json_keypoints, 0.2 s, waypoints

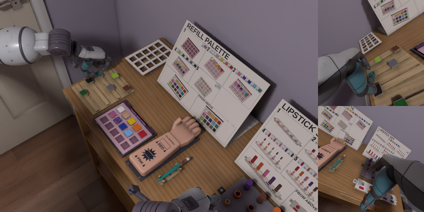R 626 -299 181, 0 0 -100, 100 0 0, 119, tips 21 -14 152, 30 130 154, 6 130 155. L 707 447 30, -1 -1 -100, -100 -7 1, 17, tips 24 -32 133, 25 -85 135, 9 -54 93. Camera 402 -493 1083, 33 49 -81, 83 -55 0
{"right": {"points": [625.8, -298.5, 301.5, 556.4, -298.6, 181.5, 695.4, -298.6, 181.5], "thumb": [21.3, -13.5, 151.9], "index": [30.0, 129.5, 153.6], "middle": [5.7, 130.2, 154.5]}, "left": {"points": [708.6, 448.1, 149.6, 688.7, 446.0, 29.9, 725.6, 448.6, 29.4], "thumb": [24.0, -32.1, 132.7], "index": [25.4, -84.7, 135.2], "middle": [8.7, -54.1, 92.9]}}

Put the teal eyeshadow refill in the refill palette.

{"right": {"points": [625.9, -298.5, 301.4, 556.4, -298.6, 181.4, 695.4, -298.6, 181.5]}, "left": {"points": [705.5, 447.9, 140.7, 686.9, 445.0, 20.7, 724.0, 448.0, 20.6], "thumb": [24.0, -31.7, 132.7], "index": [24.9, -84.8, 135.0], "middle": [8.7, -54.2, 92.5]}}
